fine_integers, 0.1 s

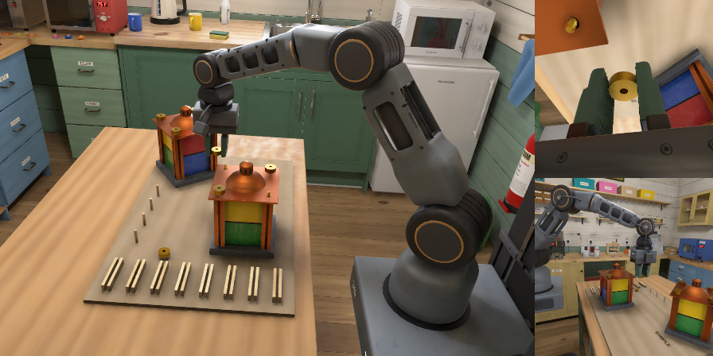R 491 -294 181, 0 0 -100, 100 0 0, 23. Base. Camera 363 598 649, 1 -86 -52, -100 -4 5
49063,-29439,18119,22193,22219,-50,2333,0,0,0

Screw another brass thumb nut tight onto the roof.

48217,-27702,20090,18250,25551,-44,37,-1,0,2
